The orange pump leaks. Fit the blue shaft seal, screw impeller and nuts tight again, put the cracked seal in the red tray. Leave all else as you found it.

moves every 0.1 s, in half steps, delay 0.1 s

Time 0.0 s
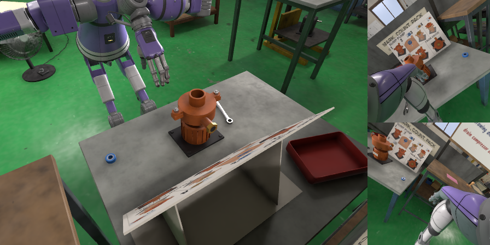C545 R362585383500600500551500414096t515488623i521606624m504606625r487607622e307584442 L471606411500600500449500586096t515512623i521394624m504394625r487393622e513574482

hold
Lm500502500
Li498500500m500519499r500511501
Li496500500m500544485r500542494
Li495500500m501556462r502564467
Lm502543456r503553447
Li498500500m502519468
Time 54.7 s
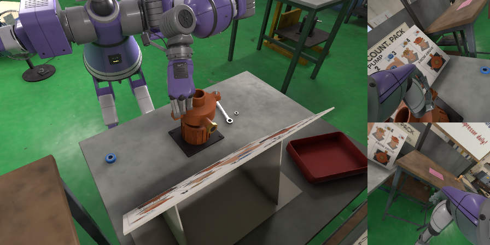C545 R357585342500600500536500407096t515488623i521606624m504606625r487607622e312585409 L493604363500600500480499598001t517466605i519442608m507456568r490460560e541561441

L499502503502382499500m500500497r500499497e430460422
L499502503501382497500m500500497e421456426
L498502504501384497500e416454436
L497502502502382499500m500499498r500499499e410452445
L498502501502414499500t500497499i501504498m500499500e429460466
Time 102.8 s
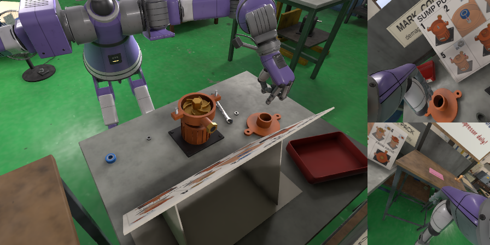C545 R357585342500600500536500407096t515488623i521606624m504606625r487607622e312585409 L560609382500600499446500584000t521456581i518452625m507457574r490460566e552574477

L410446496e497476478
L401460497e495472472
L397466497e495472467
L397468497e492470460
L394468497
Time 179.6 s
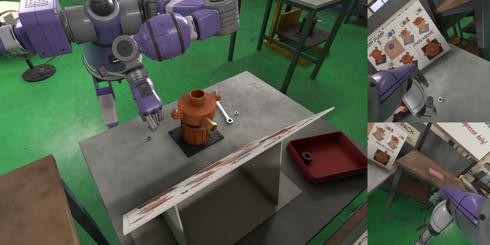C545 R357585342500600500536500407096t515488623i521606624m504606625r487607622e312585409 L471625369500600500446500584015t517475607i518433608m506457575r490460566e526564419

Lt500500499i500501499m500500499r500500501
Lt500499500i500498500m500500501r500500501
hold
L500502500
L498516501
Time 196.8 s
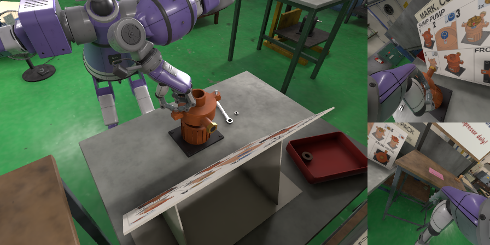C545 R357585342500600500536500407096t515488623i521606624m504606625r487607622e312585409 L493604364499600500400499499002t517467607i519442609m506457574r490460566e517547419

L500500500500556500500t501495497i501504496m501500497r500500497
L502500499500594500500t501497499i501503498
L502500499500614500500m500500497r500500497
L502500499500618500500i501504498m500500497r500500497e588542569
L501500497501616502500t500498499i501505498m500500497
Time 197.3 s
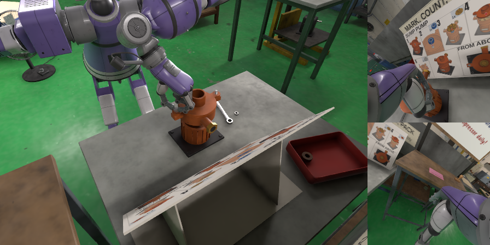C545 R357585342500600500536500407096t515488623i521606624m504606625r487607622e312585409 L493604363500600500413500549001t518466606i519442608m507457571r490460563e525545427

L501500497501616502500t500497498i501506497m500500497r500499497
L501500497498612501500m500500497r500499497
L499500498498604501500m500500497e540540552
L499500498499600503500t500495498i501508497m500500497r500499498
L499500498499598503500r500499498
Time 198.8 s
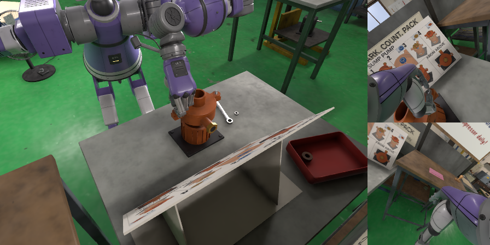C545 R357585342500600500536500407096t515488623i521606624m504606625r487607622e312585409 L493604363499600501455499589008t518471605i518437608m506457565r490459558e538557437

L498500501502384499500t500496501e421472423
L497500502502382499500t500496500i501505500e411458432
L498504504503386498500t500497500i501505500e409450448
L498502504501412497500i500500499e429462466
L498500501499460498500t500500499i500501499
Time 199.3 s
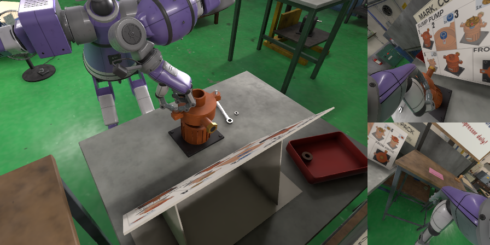C545 R357585342500600500536500407096t515488623i521606624m504606625r487607622e312585409 L493604364499600500400499501002t518466606i519442608m506457574r490460566e517547419

Lt501498498i501504497m500500497r500499498
Lt501496497i501507497r500500497
Li501506497m500500497
L499500498500512500500t500495498i501507497m500500497r500500497
L502500499500532500500m500500497r500500497
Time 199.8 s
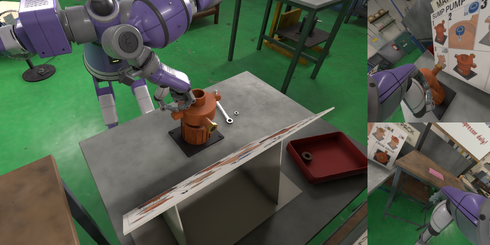C545 R357585342500600500536500407096t515488623i521606624m504606625r487607622e312585409 L492604364500600500401500483001t518466606i519442608m507457571r490460563e513545417

L502500499500562500500m500500497e534490532
L503502498500592500500m500500497r500499497
L501502497501610502500
L501502497503614501500m500500497r500499497e585546561
L501502497500618500500e588568566
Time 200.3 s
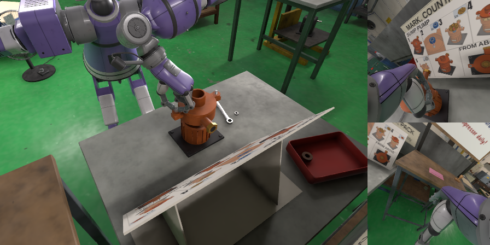C545 R357585342500600500536500407096t515488623i521606624m504606625r487607622e312585409 L493604363500600500412500547001t518466606i519442608m507456567r490459559e524545427

L501502497500616500500m500500497r500499498
L501502497500614500500
L499502498500608500500e541540554
L499502498499604503500m500499499r500499499
L499502498499600503500
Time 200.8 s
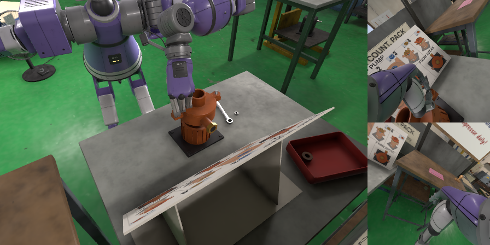C545 R357585342500600500536500407096t515488623i521606624m504606625r487607622e312585409 L493604363501600501489499599001t518466606i519442608m507456564r490458556e542559444

L499502498499588503500t501496498i501505497
L499500498500536500500t500499499i500502499
L500498500500482500500t500501500i500499500m500501501r500501501e498484504
L501500502500438500500t500502500i500498500
L499500503501414502500t500503500i500498500e491476494
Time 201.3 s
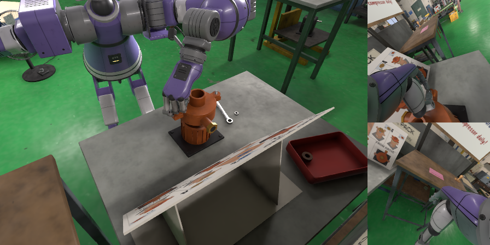C545 R357585342500600500536500407096t515488623i521606624m504606625r487607622e312585409 L493604362500600500545500589002t518466606i518442608m507456563r490457556e544564446

L499500503501400502500t500503500i500497500e484484472
L501500502500388500500t500503500i500496500
L501500502499386498500t500501500
L498498501501384497500i499500500m500500505r500501505e440460425
L498498501502382499500t500495501i500505500m500500511r501502509
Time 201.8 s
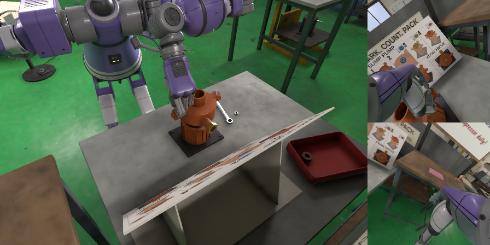C545 R357585342500600500536500407096t515488623i521606624m504606625r487607622e312585409 L493604363499600500455500589008t518470606i519437608m507456564r490458557e538557437

L498500501502384499500e422470425
L497502502502384499500i501505499e415460435
L498504504503382498500t500502500i501506500r500500502e405450446
L499504506502424499500t500501499i500502499e433458473
L498500501499492498500t500499498i500503498m500500498r500500499
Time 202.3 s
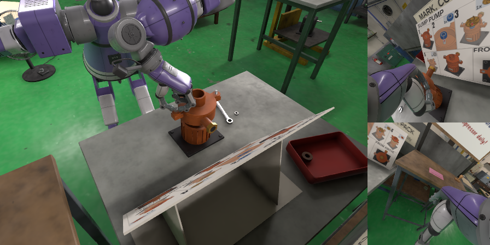C545 R357585342500600500536500407096t515488623i521606624m504606625r487607622e312585409 L493604363499600500400499500002t518467607i519442608m507457575r490460565e517547419

L500500500500552500500t500495497i500504496m500500497r500500497
L502500499501594502500t500497498i501504497
L502500499500612500500t500497499m500500497r500500497
L502500499500616500500i501506498m500500497r500500497e586538567
L503500498501618502500t500497499i501507497m500500497r500500497
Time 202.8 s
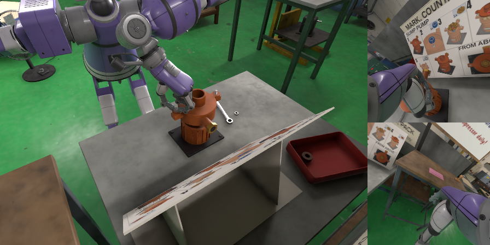C545 R357585342500600500536500407096t515488623i521606624m504606625r487607622e312585409 L493604363500600500412500547002t518466605i519442608m507456572r490460562e524545427

L501500497498618501500m500500497r500500497
L499502498498612501500t500495498i501507497m500500497r500499497
L499502498500606500500m500500497e543544553
L499502498501602502500
L499502498499600503500i502508496m500500497r500499499
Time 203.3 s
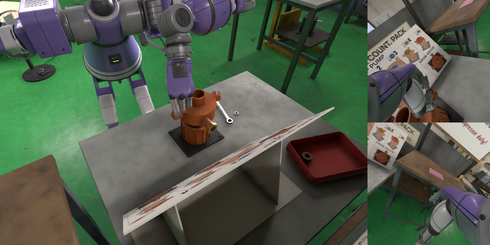C545 R357585342500600500536500407096t515488623i521606624m504606625r487607622e312585409 L493604363501600501497499600002t518466606i518442608m507456567r490459558e542558444

L499502498499592503500t500496498i501506497
L502500499498544501500t500498499i500502499m500500499
L500498500498486501500t500501500i499499500m500500502r500501501
L501498502500440500500i500498500
L501500502500414500500t500503500i500498500
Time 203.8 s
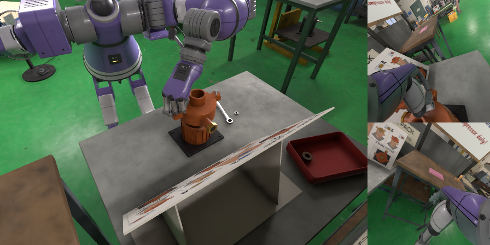C545 R357585342500600500536500407096t515488623i521606624m504606625r487607622e312585409 L493604362500600500546500589002t518466606i518442609m507456564r490459557e544564446

L501500502500402500500t500503500i500497500e483480475
L501500502500392500500t500504500i499496500
L501500502500386500500t500501500
L498498501499382498500i499497499m500500502r500500502e438460423
L498500501499382498500t500495500i501506499m499500508r500500508
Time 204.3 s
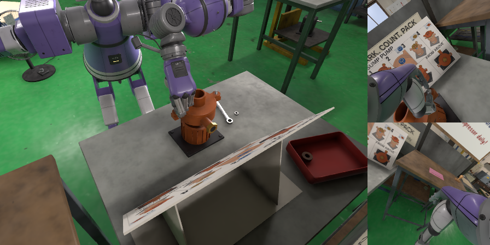C545 R357585342500600500536500407096t515488623i521606624m504606625r487607622e312585409 L493604363499600501457499590009t518471606i518437609m507456566r490460558e538557437

L497500502502384499500i501506499e424474423
L498502504502382499500t500496500e414460433
L498504504503382498500t500502500i501505500e407450445
L499504506502418499500t500501499i500502499e431458469
L498500501500484500500t500498498i500503498m500500499r500500499
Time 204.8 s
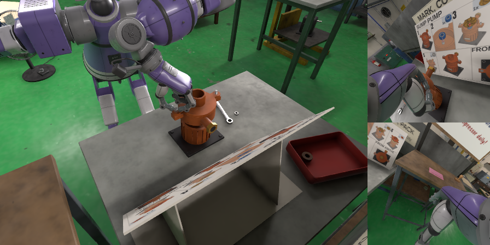C545 R357585342500600500536500407096t515488623i521606624m504606625r487607622e312585409 L492604363500600500401500514002t518467606i518441608m506457574r490460565e517547419

L500500500500546500500t501495498i501505497m500500497r500500497
L502500499500590500500t501496499i501504498
L503500498500610500500t500498499m500500497r500500497
L503500498500614500500m500500497r500500497e585538565
L502502499501616502500t500497499i501505497m500500497r500500497
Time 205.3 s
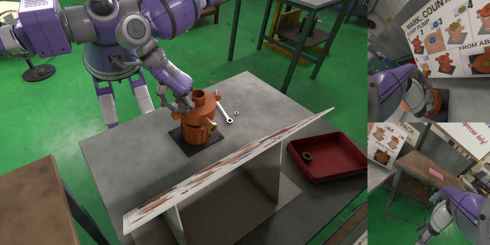C545 R357585342500600500536500407096t515488623i521606624m504606625r487607622e312585409 L493604363500600500411500545002t518466605i519442608m506456571r490460561e524545427

L501502497499618503500i501506497m500500497r500500497
L501502497498612501500t500495498i501508497m500500497r500499497
L501502497498608501500m500500497e544540557
L499502498500604500500m500500497
L499502498501598502500m500500497r499499499
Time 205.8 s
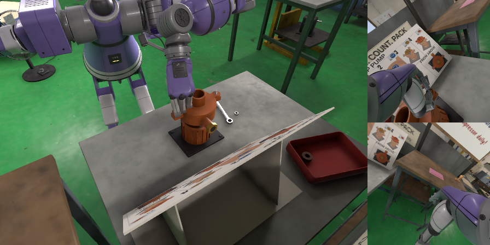C545 R357585342500600500536500407096t515488623i521606624m504606625r487607622e312585409 L493604363501600500496500600001t518466606i519442608m506456566r490459557e542558444

L499502498501594502500
L499502498499564503500i501507496m500499498r500499499
L500502500499524503500
hold
L500502500500500500500
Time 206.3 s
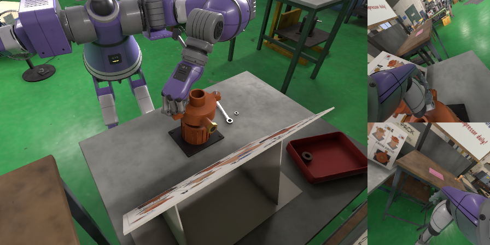C545 R357585342500600500536500407096t515488623i521606624m504606625r487607622e312585409 L493604362500600500558500582002t518466606i518442608m506455563r490458556e544565445

Li501506497r500499500
L502500499500484500500t500498499i501503499
L502500499500464500500t500501500i500499500r500501500
L501500502500438500500r500501500
L501500502500418500500t500502500i499498500
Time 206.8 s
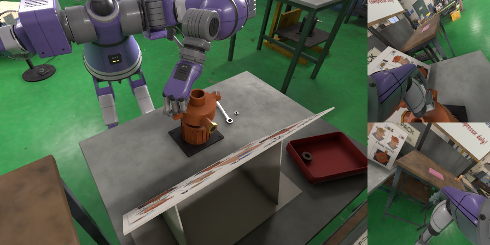C545 R357585342500600500536500407096t515488623i521606624m504606625r487607622e312585409 L493604362500600500541500591003t518467606i519442608m506455562r490458556e544564446

L499500503500404500500t500503501i499498500e484480477
L499500503500392500500t500505500i499496500
L501500502500386500500t500503500i499496500
L498498501500384500500t500501499m500500501r500500501
L498498501500382500500t500495500i501506499m500501512r500502510e432468421
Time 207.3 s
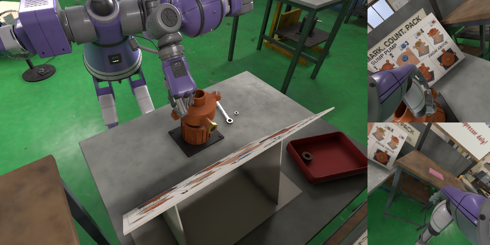C545 R357585342500600500536500407096t515488623i521606624m504606625r487607622e312585409 L493604363499600500459499591010t518471606i518437609m506455562r490458556e539557438

L498500501502384499500i501506499
L497502502503382498500i501506499e413464428
L496504505503384498500t500501500i501505500e407448445
L499504506501414497500i500501499r500499501e425452468
L499500503499476498500t500499499i501503498m500500499r500499499
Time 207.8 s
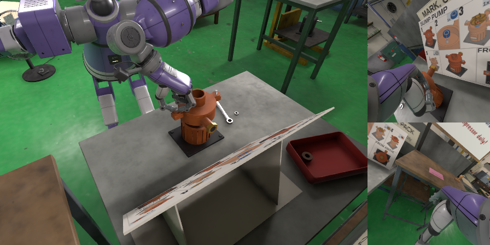C545 R357585342500600500536500407096t515488623i521606624m504606625r487607622e312585409 L493604363500600500400500497003t518468606i519443609m506456574r490460566e518548419

L500500500500540500500t500496498i501504497m500500497r500500497
L502500499501586502500r500500497
L502500499501608502500i500505498m500500497r500500497
L502500499500616500500t500497499m500500497r500500497e585536565
L502500499500618500500t500497499i501507497m500500497r500500497
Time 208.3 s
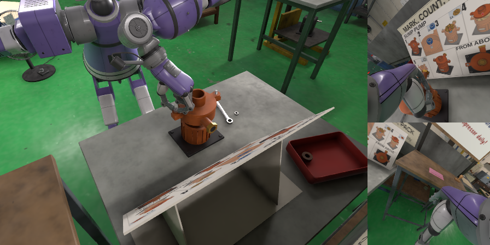C545 R357585342500600500536500407096t515488623i521606624m504606625r487607622e312585409 L493604363500600501414500552002t518466606i519442608m506456571r490460562e523545426

L501502497499618503500t500496498m500500497r500500497
L501502497501614502500i501507496m500500497r500499497
L499502498500608500500m500500497e545544556
L499502498498604501500m500500497
L500502500499598503500m500500497r500499499
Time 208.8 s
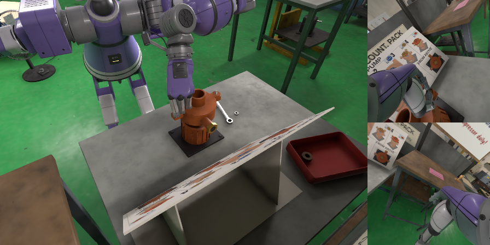C545 R357585342500600500536500407096t515488623i521606624m504606625r487607622e312585409 L493604363501600501503499600002t518466606i518442608m506456566r490459557e542557443

L499502498499596503500
L499500498t500499499i501503498m500499500
L502498499498496501500t500501500i500499500m500500502r500501501
L501498502500448500500
L501500502500418500500t500502500i500498500
